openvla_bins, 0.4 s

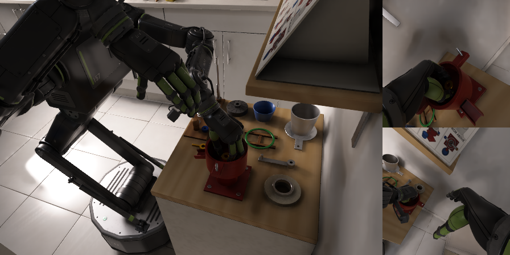R -46 -55 499, 10 73 68, 92 18 -33, 96, tips 15 -12 123, 21 106 124, 4 106 125, -13 107 122, -28 104 102. L 102 79 745, 16 76 63, -73 -34 59, 21, tips 15 -26 125, 24 -61 126, 6 -61 125, -10 -42 58, -22 -42 52. Base. Camera 686, -10 -73 -68

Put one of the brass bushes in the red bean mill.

128 128 128 128 128 128 255 128 128 128 128 128 128 128 128 128 128 128 128 128 128 128 128 128 128 128 128 128 79 127 138 129 129 121 129 128 122 129 128 128 128 128 128 128 128 128 128
